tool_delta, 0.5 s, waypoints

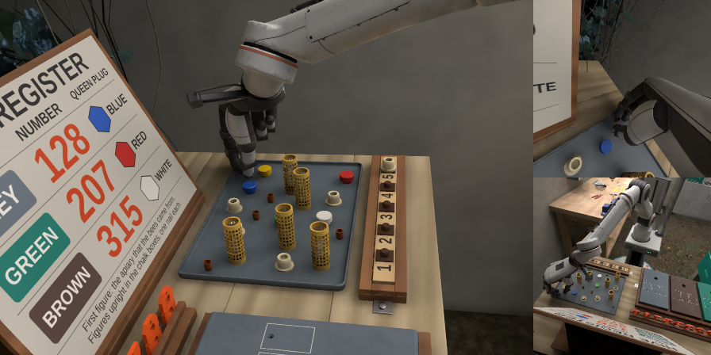R -85 467 872, -3 100 8, -31 -9 95, 17, tips 21 48 176, 34 86 178, 9 85 178, -14 57 94, -30 56 85. Camera 498, -5 50 87, 100 9 0

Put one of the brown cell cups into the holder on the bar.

R495499498500500500499t500500501i500500501m500500500r500500500l500500501
